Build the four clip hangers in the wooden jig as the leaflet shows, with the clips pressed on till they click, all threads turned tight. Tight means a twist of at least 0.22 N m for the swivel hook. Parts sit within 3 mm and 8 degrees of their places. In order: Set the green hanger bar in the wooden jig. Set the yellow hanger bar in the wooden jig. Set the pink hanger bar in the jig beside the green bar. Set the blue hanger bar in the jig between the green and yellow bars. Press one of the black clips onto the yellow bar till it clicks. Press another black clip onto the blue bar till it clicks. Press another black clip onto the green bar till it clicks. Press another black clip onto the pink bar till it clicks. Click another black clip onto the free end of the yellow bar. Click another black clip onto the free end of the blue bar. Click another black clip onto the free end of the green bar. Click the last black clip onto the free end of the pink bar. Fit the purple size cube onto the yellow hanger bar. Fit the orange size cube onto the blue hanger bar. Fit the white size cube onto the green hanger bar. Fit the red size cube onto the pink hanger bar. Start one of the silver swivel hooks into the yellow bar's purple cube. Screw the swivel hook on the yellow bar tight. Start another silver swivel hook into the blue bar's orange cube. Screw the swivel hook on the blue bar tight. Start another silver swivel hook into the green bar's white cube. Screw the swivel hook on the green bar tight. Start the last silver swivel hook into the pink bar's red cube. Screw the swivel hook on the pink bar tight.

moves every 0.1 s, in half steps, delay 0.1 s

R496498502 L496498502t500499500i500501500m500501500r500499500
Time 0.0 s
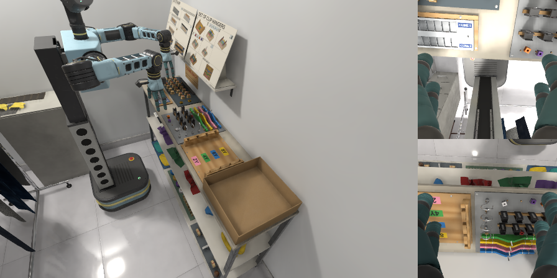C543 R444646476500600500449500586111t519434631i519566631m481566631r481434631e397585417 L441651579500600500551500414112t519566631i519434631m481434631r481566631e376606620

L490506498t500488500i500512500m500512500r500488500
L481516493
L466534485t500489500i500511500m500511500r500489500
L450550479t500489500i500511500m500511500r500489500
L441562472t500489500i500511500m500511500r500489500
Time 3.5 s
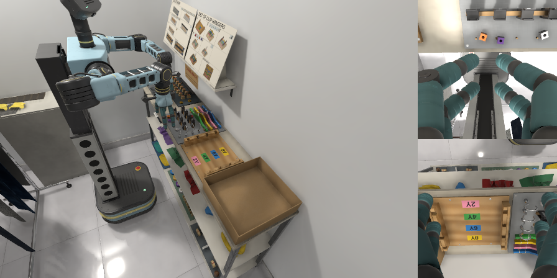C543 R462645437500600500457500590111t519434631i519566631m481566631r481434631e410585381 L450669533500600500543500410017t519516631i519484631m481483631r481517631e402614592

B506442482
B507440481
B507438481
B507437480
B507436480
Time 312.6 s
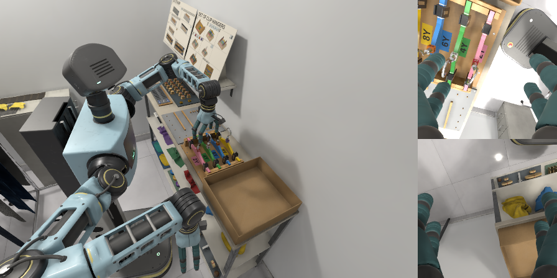C543 R495666312500600500480500598111t519434631i519566631m481566631r481434631e431606271 L508651426500600500432500427090t519553631i519447632m481447631r481553631e462602488

hold
hold
L497500503
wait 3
L496484502t500495500i500505500m500506500r500494500
L496470502t500489500i500511500m500512500r500488500e495482494
L496458502500498500500t500489500m500512500
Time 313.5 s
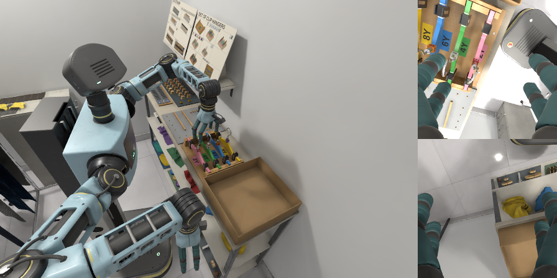C543 R495666312500600500480500598111t519434631i519566631m481566631r481434631e431606271 L508649426500600500432500427081t519548631i519451632m481451631r481549631e462601488

L495460504500494500500t500489500i500511500m500512500r500489500
L493480514500482500500t500489500i500511500m500512500r500489500
L489506525500466500500t500489500i500511500m500512500r500488500
L484538541500442500500t500488500i500511500m500512500r500488500
L478560552500420500500t500488500i500512500m500512500r500488500
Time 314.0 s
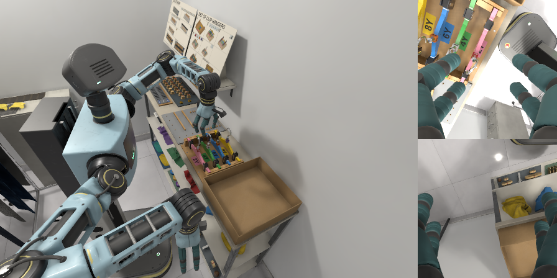C543 R495666312500600500480500598111t519434631i519566631m481566631r481434631e431606270 L507646429500600500443500418051t519533632i519465632m481467631r481534631e460599488

L474578563500402500500t500487500i500513500m500512500r500488500
L471584566500400500500t500488500i500513500m500512500r500487500e462520551
L473582561500428500500t500494500m500505500r500494500
L477574550500464500500t500496500i500507500m500505500r500494500
L484560532t500495498i500507498m500506498r500494498
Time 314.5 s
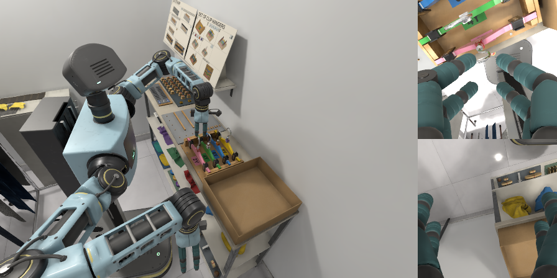C543 R495666312500600500480500598111t519434631i519566631m481566631r481434631e431606271 L501664442500600499505499400019t519517632i519481632m481481631r481519631e452604500

L492544517501498502500t500488495i500517493m500517493r500483493
L496524506t500500499i500501500m500502500r500498500
L498510501t500503501
hold
hold
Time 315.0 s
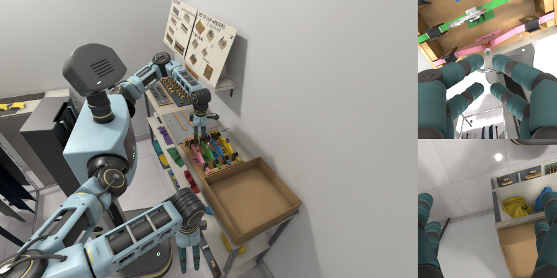C543 R495666312500600500480500598111t519434631i519566631m481566631r481434631e431606270 L500671445499600500507500400012t519514630i519486631m481487630r481513631e451608503

hold
L498516501r500501500
L498532501499498498500
L498542501500484500500
L499538503502468499500
L498524501500454500500
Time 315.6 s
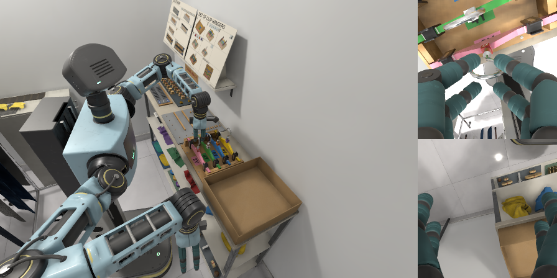C543 R495666312500600500480500598111t519434631i519566631m481566631r481434631e431606270 L500677445500600500513500401013t519514631i519485631m481485631r481515631e452610503

L498510501499448498500e501494497
L496502502499444498500
L496500502500444500500
L496500502500442500500
L498500501500442500500
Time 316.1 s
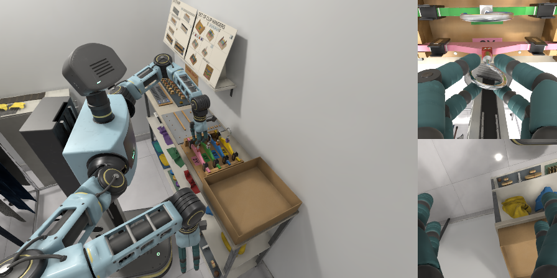C543 R495666312500600500480500598111t519434631i519566631m481566631r481434631e431606271 L500679445500600500548500412013t519514631i519485631m481485631r481515631e452609502

L498498501500442500500
L498498501500444500500
L498498501500442500500
L498498501500446500500i500499500
L498500501500462500500r500502501e500490496
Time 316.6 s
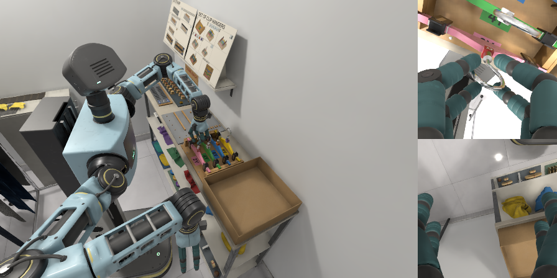C543 R495666312500600500480500598111t519434631i519566631m481566631r481434631e431606270 L500679445500600500581500442013t519514631i519486631m481485631r481514631e452608502

hold
L498498501500494500500
Li500499500
hold
L498500501500504500500
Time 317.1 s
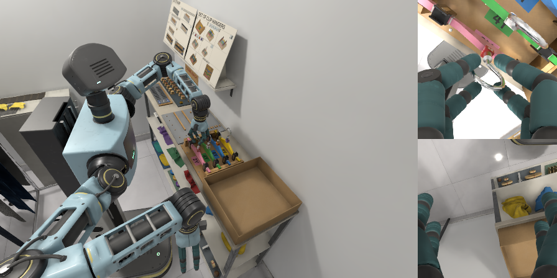C543 R495666312500600500480500598111t519434631i519566631m481566631r481434631e431606270 L500679445500600500590500456013t519514631i519485631m481485631r481514631e452607502

L496500502500534500500r500502500
L496500502500566500500i500499500
L496498502500578500500i500499500
L498500501500572500500r500499500
L498500501500564500500i500501500r500499500
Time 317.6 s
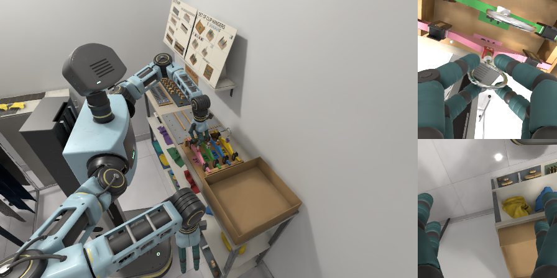C543 R495666312500600500480500598111t519434631i519566631m481566631r481434631e431606270 L500679445500600500564500423014t519514631i519484631m481485631r481516631e452609502

L498500501500562500500i500501500
L498498501499562498500e500502500
L497498499499560498500
L498500501500560500500
L498500501500560500500
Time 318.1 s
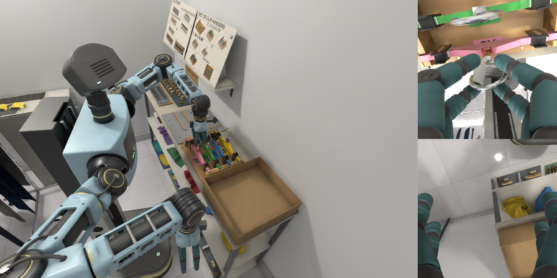C543 R495666312500600500480500598111t519434631i519566631m481566631r481434631e431606270 L500679445500600500525500403013t519514631i519485631m481485631r481515631e452609503

L498500501500562500500
L496498502500558500500
L496500502500540500500t500502501
Lt499502501m500498501
hold
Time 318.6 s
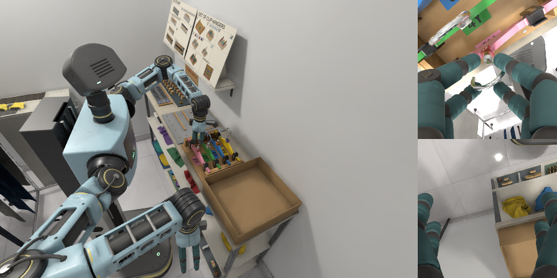C543 R495666312500600500480500598111t519434631i519566631m481566631r481434631e431606270 L500679445500600500485500401013t519514631i519485631m481487631r481515631e452611503

Lm500497501
L498500501t499502501
L498498501500498500500
L498496501500476500500t499503501m500496501
L498492501500454500500e500488496
L498478501500458500500t499502500
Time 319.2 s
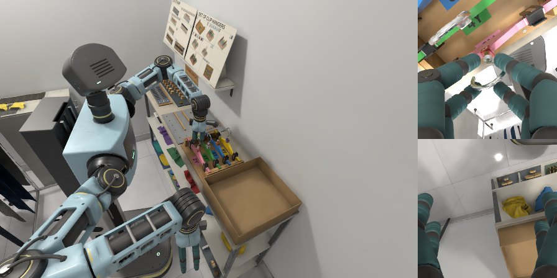C543 R495666312500600500480500598111t519434631i519566631m481566631r481434631e431606270 L500679445500600500493500400014t519515632i519485631m481485631r481515631e452611503

L497460499t500506500i500494500m500493500r500505500
L499438494499510498500t500516499i500482500m500484499r500517500
L504422485500536500500t500527499i500471500m500473499r500529500
L515412462500564500500t500531500i500467500m500469500r500533500
L524412438500584500500t500522500
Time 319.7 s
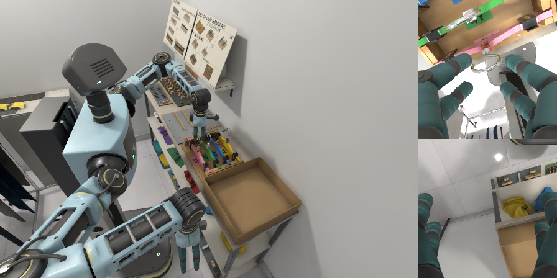C543 R495666312500600500480500598111t519434631i519566631m481566631r481434631e431606270 L500669444500600500499500400044t518531631i519471632m481471631r481528632e451607502

L526420424500590500500e546470437
L526432424500586500500e545474435
L521456440500566500500e535484446
L512478459500544500500
L504492480499524498500
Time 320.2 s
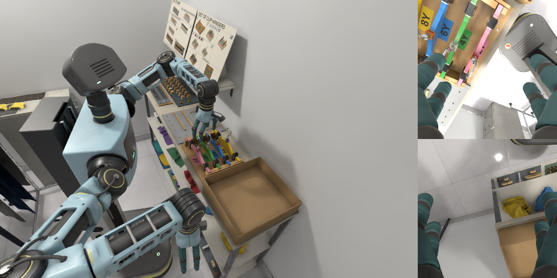C543 R495666312500600500480500598111t519434631i519566631m481566631r481434631e431606270 L507652429500600501440500420089t518553631i519447631m481448632r481552631e460601490

hold
hold
L498500501
hold
hold
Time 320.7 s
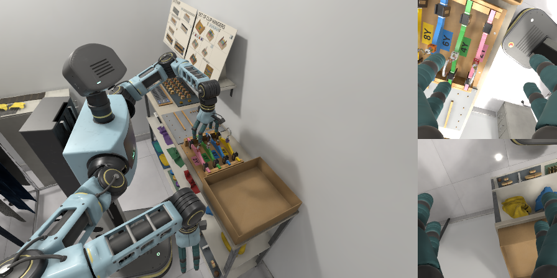C543 R495666312500600500480500598111t519434631i519566631m481566631r481434631e431606271 L508651426500600500432500427089t518553631i519447631m481448632r481552631e462601487

hold
hold
hold
hold
hold
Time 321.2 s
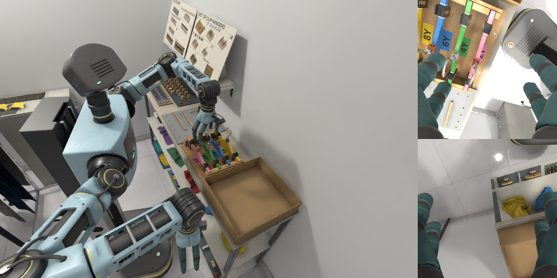C543 R495666312500600500480500598111t519434631i519566631m481566631r481434631e431606270 L508651426500600500432500426089t518553631i519447631m481448632r481552631e462601487

hold
hold
hold
